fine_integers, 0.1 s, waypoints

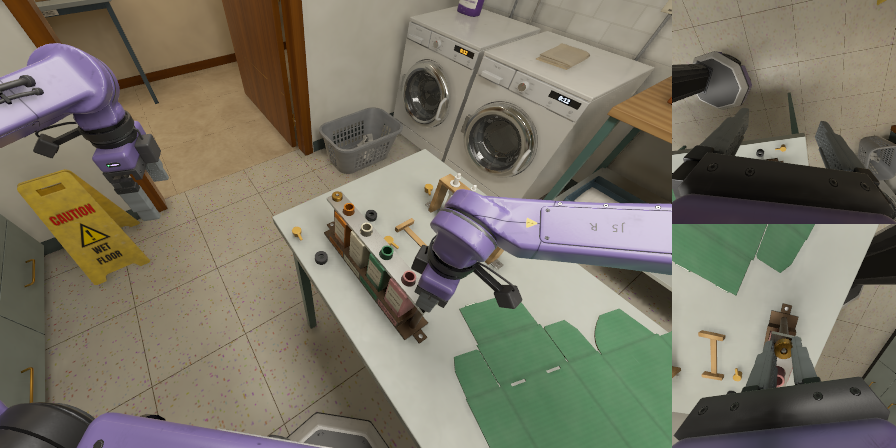R 374 -126 153, 0 0 -100, -90 44 0, 24. L 464 401 257, 0 0 -100, 94 33 0, 94. Base. Camera 125 10 650, 62 8 -78, 13 -99 0
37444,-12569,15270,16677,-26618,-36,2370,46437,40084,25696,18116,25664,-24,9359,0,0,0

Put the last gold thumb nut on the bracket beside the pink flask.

37475,-12542,15288,16731,-26580,-39,3370,46434,40101,25690,18239,25632,8,9359,-46,0,2
